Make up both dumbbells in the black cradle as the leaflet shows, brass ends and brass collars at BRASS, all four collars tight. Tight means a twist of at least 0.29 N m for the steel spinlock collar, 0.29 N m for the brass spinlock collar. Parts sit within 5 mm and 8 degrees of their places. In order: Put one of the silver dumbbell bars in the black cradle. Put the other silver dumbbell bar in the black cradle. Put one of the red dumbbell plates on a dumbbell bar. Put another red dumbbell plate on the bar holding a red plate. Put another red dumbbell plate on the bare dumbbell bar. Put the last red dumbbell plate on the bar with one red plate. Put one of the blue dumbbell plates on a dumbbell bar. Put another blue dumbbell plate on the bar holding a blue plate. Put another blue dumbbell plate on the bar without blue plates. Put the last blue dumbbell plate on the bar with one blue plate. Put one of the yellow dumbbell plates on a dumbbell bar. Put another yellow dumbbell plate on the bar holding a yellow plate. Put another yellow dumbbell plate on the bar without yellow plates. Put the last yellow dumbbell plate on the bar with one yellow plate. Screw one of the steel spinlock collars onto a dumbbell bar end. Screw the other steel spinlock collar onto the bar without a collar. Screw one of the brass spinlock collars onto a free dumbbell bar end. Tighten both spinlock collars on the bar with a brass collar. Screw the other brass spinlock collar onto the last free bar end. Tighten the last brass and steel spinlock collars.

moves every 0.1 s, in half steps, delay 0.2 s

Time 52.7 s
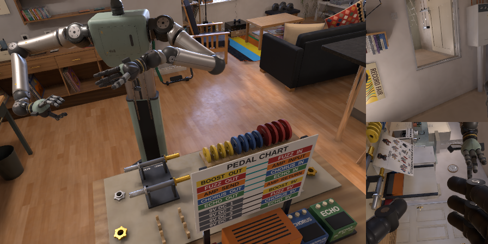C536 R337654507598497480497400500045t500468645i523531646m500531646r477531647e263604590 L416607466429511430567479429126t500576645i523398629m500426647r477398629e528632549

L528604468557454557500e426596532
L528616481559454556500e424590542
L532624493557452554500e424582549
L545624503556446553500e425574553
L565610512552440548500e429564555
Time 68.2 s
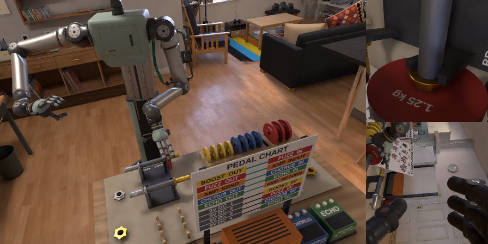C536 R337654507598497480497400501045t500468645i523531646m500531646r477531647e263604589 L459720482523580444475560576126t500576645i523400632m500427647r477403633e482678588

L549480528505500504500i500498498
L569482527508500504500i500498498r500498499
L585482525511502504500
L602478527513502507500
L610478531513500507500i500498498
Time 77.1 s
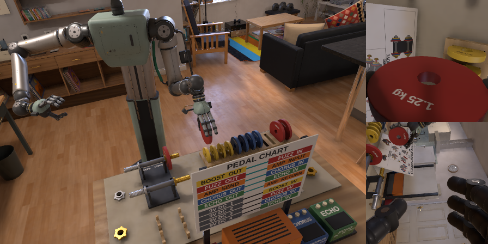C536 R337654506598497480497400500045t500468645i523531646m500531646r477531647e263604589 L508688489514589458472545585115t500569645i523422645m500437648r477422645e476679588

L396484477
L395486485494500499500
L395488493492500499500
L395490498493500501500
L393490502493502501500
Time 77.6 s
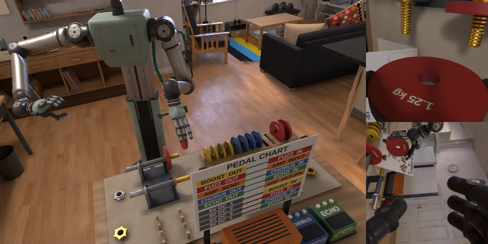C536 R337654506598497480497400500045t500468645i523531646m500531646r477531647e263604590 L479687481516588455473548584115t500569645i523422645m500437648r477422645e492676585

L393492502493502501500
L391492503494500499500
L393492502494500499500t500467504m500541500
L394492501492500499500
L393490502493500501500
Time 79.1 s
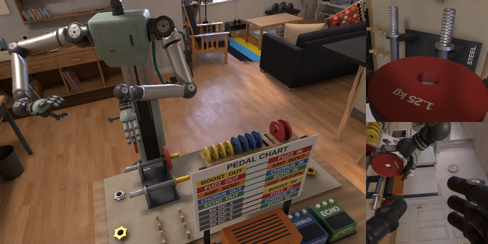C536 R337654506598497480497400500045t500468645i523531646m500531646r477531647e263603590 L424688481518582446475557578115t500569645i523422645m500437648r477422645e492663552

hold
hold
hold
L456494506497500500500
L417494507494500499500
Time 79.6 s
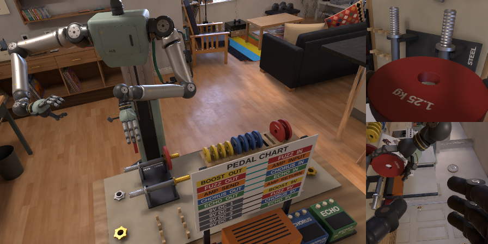C536 R337654506598497480497400500045t500468645i523531646m500531646r477531647e263603590 L424688481518582446475557578115t500569645i523422645m500437648r477422645e491663552

L412492508494500499500
L439492507496500498500
L469492506
hold
hold
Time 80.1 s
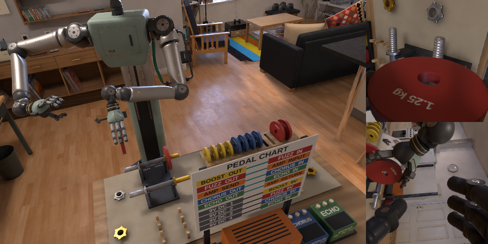C536 R336654506598497480497400500045t500468645i523531646m500531646r477531647e263604590 L408688481519580443475560576115t500569645i523422645m500437648r477422645e481660543

hold
hold
hold
L499492506
L499492506
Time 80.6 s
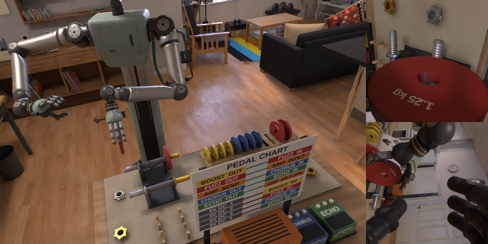C536 R337653506598497480497400501045t500468645i523531646m500531646r477531647e263603590 L407688481519580443475560576115t500569645i523422645m500437648r477422645e480660543

Lt500466504m500540500
L502492506
hold
hold
L492492483
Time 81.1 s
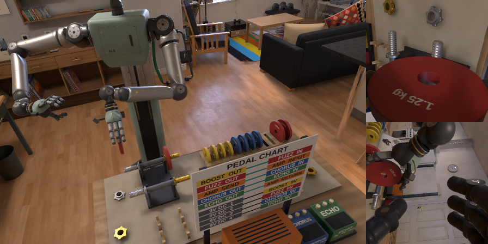C536 R337654506598497480497400500045t500468645i523531646m500531646r477531647e263603590 L407688482519580443475560576115t500569645i523422645m500437648r477422645e480660543

L481494459
L471506436
L470526429
L484556447
L499582470
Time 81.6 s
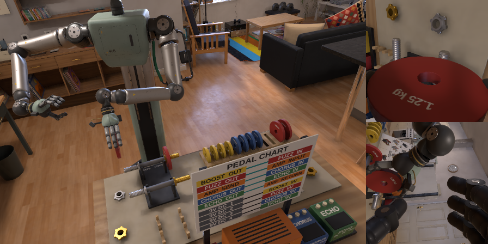C536 R337654507598497480497400501045t500468645i523531646m500531646r477531647e263603590 L404689475519580443475560576115t500569645i523422645m500437648r477422645e474659541

L510596487
L514592492
L512574496
L509550498
L502522503
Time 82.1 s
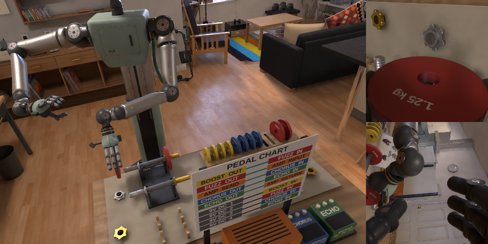C536 R337654506598497480497400500045t500468645i523531646m500531646r477531647e263603590 L402713463519580443475560576115t500569645i523422645m500437648r477422645e468661543

hold
hold
hold
hold
hold
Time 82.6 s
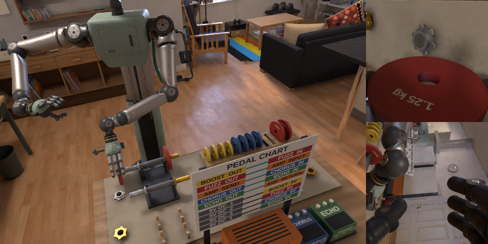C536 R337654506598497480497400500045t500468645i523531646m500531646r477531647e263603590 L403721462519580443475560576115t500569645i523422645m500437648r477422645e468662544

L502490503
L505490504
Lt500465504m500539500
hold
hold
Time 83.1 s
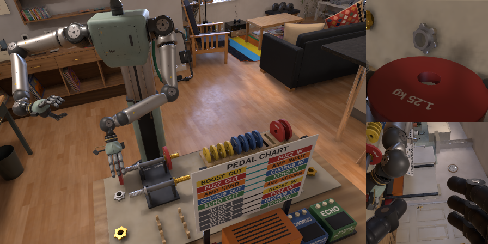C536 R337654506598497480497400500045t500468645i523531646m500531646r477531647e263603590 L403720462519580443475560576115t500569645i523422645m500437648r477422645e468662544

hold
L505490506500496497500
L510490510501494494500
L513490510
L513490510
L512492509
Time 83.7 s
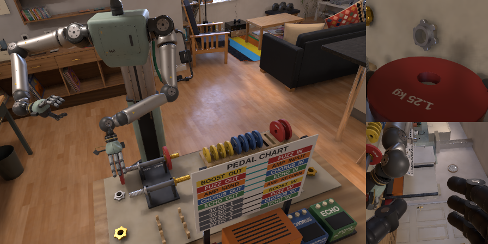C536 R337654506598497480497400500045t500468645i523531646m500531646r477531647e263603590 L405720463522580444475560576115t500569645i523422645m500436648r477422645e468662543

L512492509
L512490509
L516490508
L527492512
L538492516
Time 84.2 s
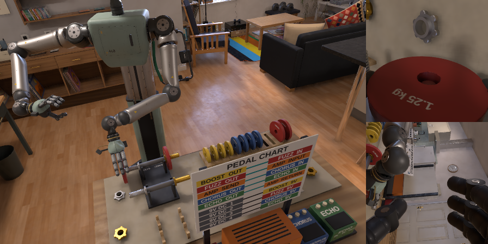C536 R337654506598497480497400500045t500468645i523531646m500531646r477531647e263603590 L408720464522580444475560576115t500569645i523422645m500436648r477422645e471662544

L548492519
L552492521
L548492519
L539490515
L523492510
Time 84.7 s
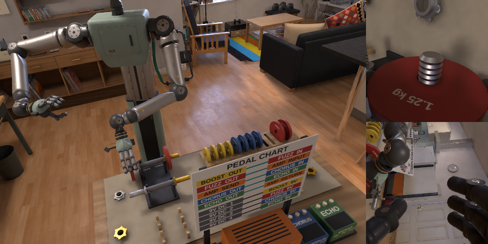C536 R337654506598497480497400500045t500468645i523531646m500531646r477531647e263603590 L418720467522580444475560576115t500569645i523422645m500436648r477422645e481663548

hold
hold
hold
hold
L502498503t500477504m500525502
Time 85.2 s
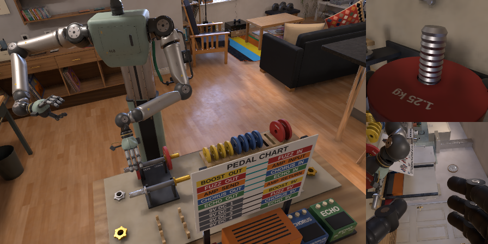C536 R337654506598497480497400500045t500468645i523531646m500531646r477531647e263603590 L423720469522580444475560576115t500569645i523422645m500436648r477422645e486664550

Lt500495501m500506501
Lt500501500m500500501
L502494503m500500501
Lt500500501m500500501
Lt500499501m500499500
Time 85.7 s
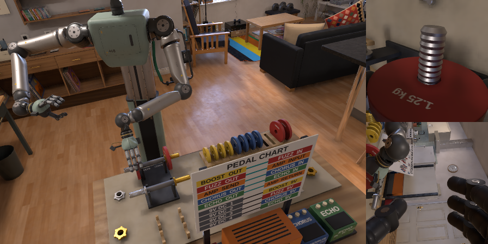C536 R337654507598497480497400501045t500468645i523531646m500531646r477531647e263603590 L423720469522580444475560576119t500571644i523422645m500435648r477422645e486664550

Lt500502501m500497500
Lt500504500i500490495m500494499r500490495
Li500486492m500494499r500486492
Lt500501500i500482489m500496499r500486492
Li500485489m500497499r500488492
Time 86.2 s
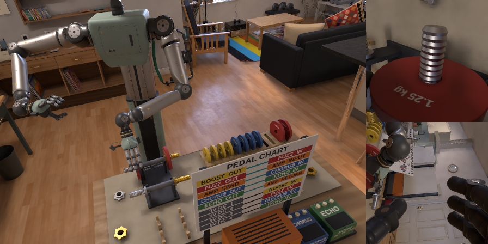C536 R337654507598497480497400501045t500468645i523531646m500531646r477531647e263604589 L423720469522580444475560576125t500574645i523422645m500432648r477422645e486664550

Li500489492r500491494
L499494506r500492494
L492478516r500494495
L490456526i500496496r500496496
L496436528r500497498
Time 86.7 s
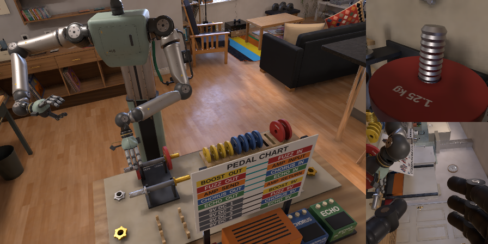C536 R337654507598497480497400501045t500468645i523531646m500531646r477531647e263604589 L423720469522580444475560576126t500576644i523401633m500427647r477402633e486664550

L506422528i500496496
L521408527i500496496
L538408526503500500500i500496496
L569428520504500502500
L595454515507500502500
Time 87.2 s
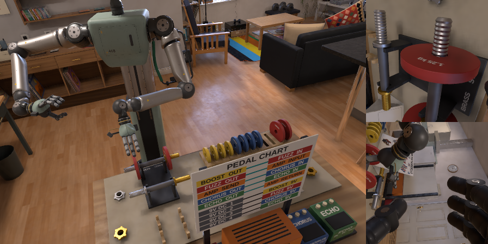C536 R337654507598497480497400501045t500468645i523531646m500531646r477531647e263604589 L423702476522580443475560576126t500576645i523401632m500426647r477397629e491661548

L609478509508500504500
L612494504508500504500
L614500503507500502500
L614500503506500501500
L614502503504500502500
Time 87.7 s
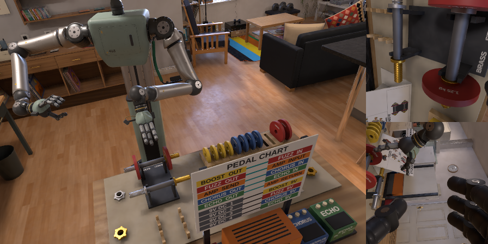C536 R337654507598497480497400501045t500468645i523531646m500531646r477531647e263604589 L446691479518584449473554580126t500576645i523401632m500426647r477397629e500667566

L613504506505500504500
L614508513507500502500
L613510521508500501500
L611514528508500501500
L607518533508500501500
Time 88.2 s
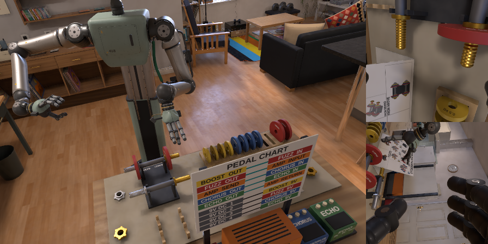C536 R337654507598497480497400501045t500468645i523531646m500531646r477531647e263604589 L477692481515588454473548583126t500576645i523401632m500426647r477397629e489677587

L602520540508498501500
L600524544508498501500
L600526547508500501500
L598524548507500502500
L597522546507500502500
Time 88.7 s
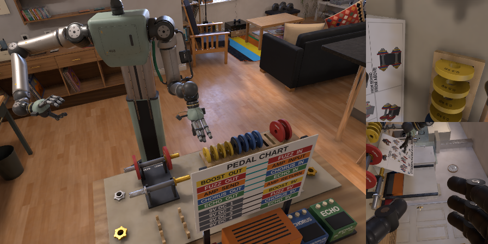C536 R337654507598497480497400501045t500468645i523531646m500531646r477531647e263604589 L505697491512591461471541587126t500576645i523401632m500426647r477397629e471680591

L597522544508500501500
L600520544508500501500
L604518546508498501500
L603514544503498500500
L603510544499500498500
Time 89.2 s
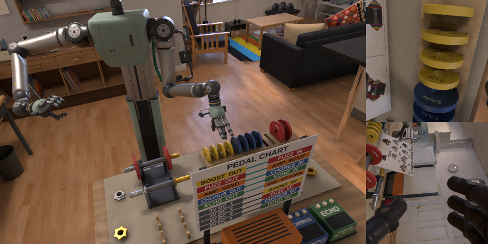C536 R337654507598497480497400501045t500468645i523531646m500531646r477531647e263604589 L531703504510594468471534590126t500576645i523401632m500426647r477397629e466679582

L604506546496500498500
L604502546495500496500
L604500543495498496500
L604500543495498496500
L604500543495500496500
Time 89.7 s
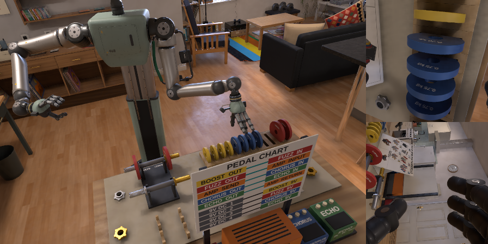C536 R337654507598497480497400501045t500468645i523531646m500531646r477531647e263604589 L556706514510594467471534589126t500576645i523401632m500426647r477397629e474675569

L606500545495500496500
L604500543495500496500
L603500544495500496500
L602498543493498498500
L595498540493498498500
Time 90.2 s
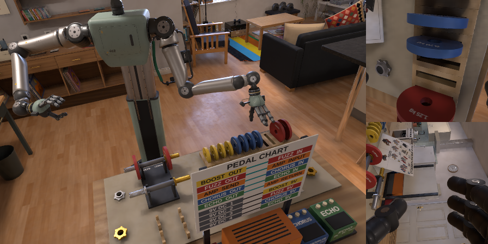C536 R337654507598497480497400501045t500468645i523531646m500531646r477531647e263604589 L587706526512591461472541587126t500576645i523401632m500426647r477397629e493668561

L573498532496500498500
L550498522498500497500
L524498512
hold
hold
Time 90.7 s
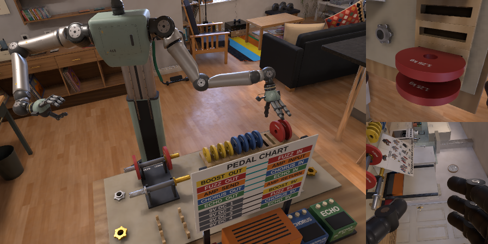C536 R337653507598497480497400501045t500468645i523531646m500531646r477531647e263604589 L610706535513589457472545585126t500576645i523401632m500426647r477397629e512659563

hold
hold
hold
L500500503
hold
L497500502
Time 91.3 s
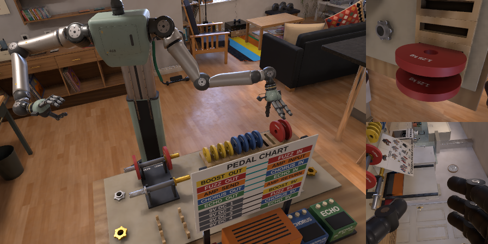C536 R337653507598497480497400501045t500468645i523531646m500531646r477531647e263604589 L610706536514589457472545585126t500576645i523401632m500426647r477397629e512659563

hold
hold
L504514495503500500500
L506532485507500502500
L507544479508500504500
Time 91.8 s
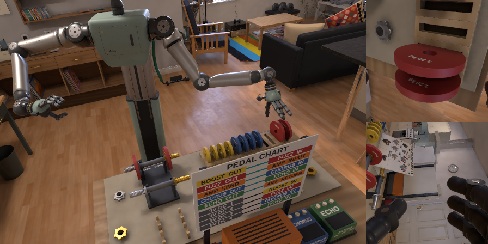C536 R337654507598497480497400501045t500468645i523531646m500531646r477531647e263604589 L610706535514589457472545585126t500576645i523401632m500426647r477397629e512659563

L508552478510500503500
L510552480
L505548481
L505538484
L503532488
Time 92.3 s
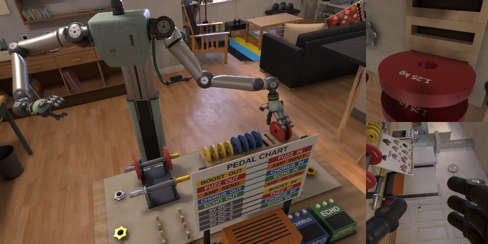C536 R337654507598497480497400500045t500468645i523531646m500531646r477531647e263604589 L612720530512592463471539588126t500576645i523401632m500426647r477397629e516657566

L501518494
L500504500
hold
hold
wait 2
Lt500498500i500496497m500502500
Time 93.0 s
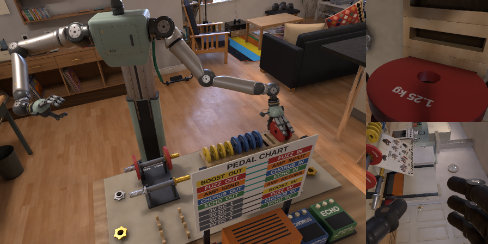C536 R337654507598497480497400501045t500468645i523531646m500531646r477531647e263604589 L613726527512592463472539588126t500576645i523401632m500426647r477397629e519656566

L500500500t500494500m500505500
L500502500t500491500m500508500
Lt500490500m500509500
Lt500499500m500504500
L500498500t500494503i500502501m500511503r500501501
L500500500t500482505i500505504m500528504r500504503
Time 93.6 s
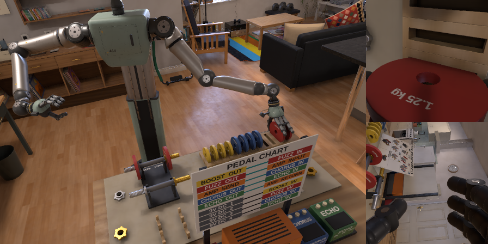C536 R337653507598497480497400501045t500468645i523531646m500531646r477531647e263604589 L613726527512592463472539588118t500569644i523398629m500434646r477397629e519655566

Lt500469505i500506505m500544502r500507506
Li500506505r500506505
L500500500t500468503i500506505m500545499r500506505
L500484500t500469503i500507505r500506505
L500464503i500507504r500506504
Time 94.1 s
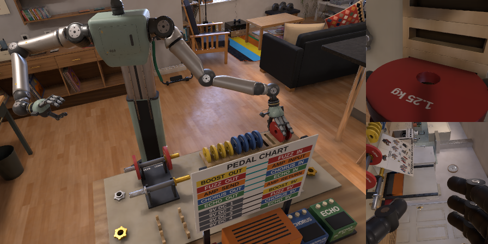C536 R337654507598497480497400501045t500468645i523531646m500531646r477531647e263604589 L613726527512592463472539588116t500569645i523404635m500435647r477404635e519655566

L502440503i500507504
L499420506i500507504r500504502
L493392508i500507504r500505503
L488382504i500507504r500506503
L465396494i500506503r500506503
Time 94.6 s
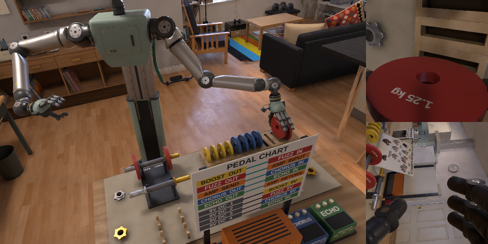C536 R338653506598497480497400500045t500468645i523531646m500531646r477531647e263604589 L613715527512592463471539588115t500568645i523415641m500436647r477412640e517656565

L435422482
L409454472501500502500i500503501r500505502
L400476469
L393490469501500502500
L394490471501500502500
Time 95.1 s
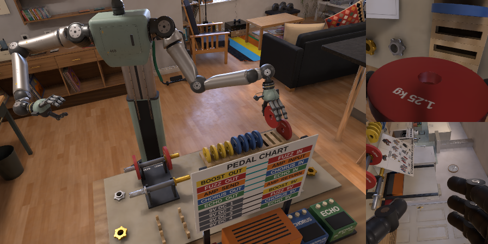C536 R338653507598497480497400500045t500468645i523531646m500531646r477531647e263604589 L601697523512592464471538588115t500570645i523422645m500437648r477419644e507662561

L394492471e433534522
L395494470501500502500e438532528
L395494470
L395492470503502500500
L395492470
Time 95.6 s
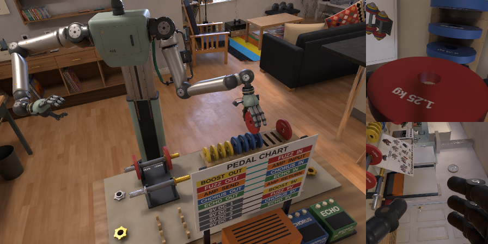C536 R337654507598497480497400500045t500468645i523531646m500531646r477531647e263604590 L570697513512593466471536588115t500569645i523423645m500437648r477421644e487672565

L395492470501500502500
L398492470501500502500
L398492470501500502500
L397494469501500502500
L397494469501500502500
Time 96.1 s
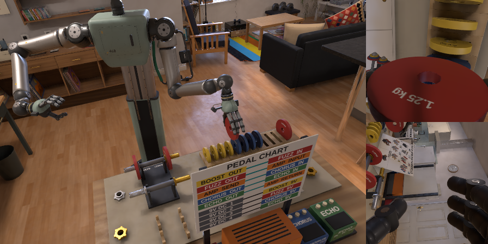C536 R337654506598497480497400500045t500468645i523531646m500531646r477531647e263604590 L545697505511594468471534589115t500569645i523423645m500437648r477421644e474677576

L397492469501502502500
L398492470
L401498468
L405508462496500501500
L412522455489500499500
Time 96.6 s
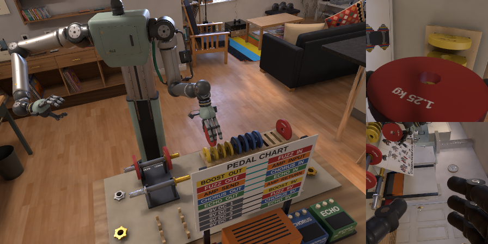C536 R337654506598497480497400500045t500468645i523531646m500531646r477531647e263604590 L514698495511595470471532590115t500569645i523423645m500437648r477421644e473679587

L422534449481500495500
L433544443475500494500
L447548435472500494500
L468544423477500493500
L486536410481500495500e475496446
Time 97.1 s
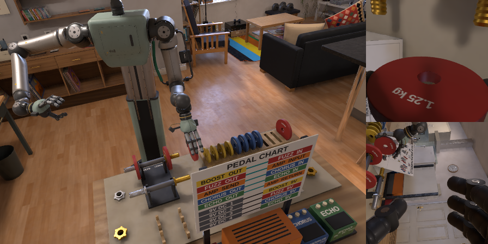C536 R337654506598497480497400500045t500468645i523531646m500531646r477531647e263604590 L493707482514590459472543586115t500569645i523423645m500437648r477421644e475680591

L507524401486500495500e470492425
L516518404490502497500e480486419
L524506423490500497500
L518500448
L512494476
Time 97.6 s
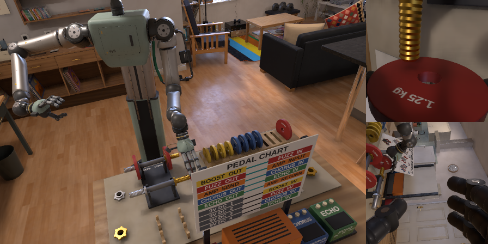C536 R337654506598497480497400500045t500468645i523531646m500531646r477531647e263604590 L490720455518583446475556579115t500570645i523423645m500437648r477421644e471678578

Lm500543500r500501501
hold
hold
hold
hold
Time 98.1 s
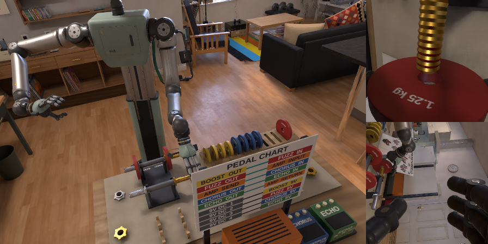C536 R337654507598497480497400500045t500468645i523531646m500531646r477531647e263603590 L492721450518581445474558577115t500570645i523423645m500437648r477422645e470677572

L504488502
L504488502
hold
hold
L497490502499500498500
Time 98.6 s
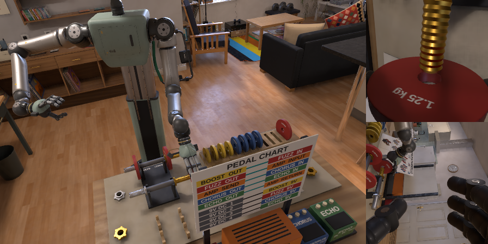C536 R337654506598497480497400500045t500468645i523531646m500531646r477531647e263604590 L492720450518581445474558577115t500570645i523423645m500437648r477422645e470676571

L491488502499498498500
L488488501
L488490501
L490492500
L490492500
L490490500
